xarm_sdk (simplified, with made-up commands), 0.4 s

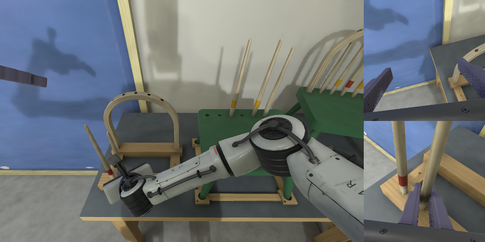R 481 208 73, 64 44 -63, 57 -82 0, 15. L 532 413 401, 76 -10 -65, -14 -99 0, 128. Base. Head 0 42. Camera 154 0 603, 74 0 -67, 0 -100 0
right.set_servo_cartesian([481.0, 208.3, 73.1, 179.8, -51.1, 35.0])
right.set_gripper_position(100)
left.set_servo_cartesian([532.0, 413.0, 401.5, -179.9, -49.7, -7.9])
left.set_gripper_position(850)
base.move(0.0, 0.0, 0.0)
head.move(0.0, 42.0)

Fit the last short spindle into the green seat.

right.set_servo_cartesian([481.1, 208.4, 115.1, 179.8, -51.2, 34.9])
right.set_gripper_position(0)
base.move(-0.2, -0.1, 0.0)
head.move(-0.1, 41.9)
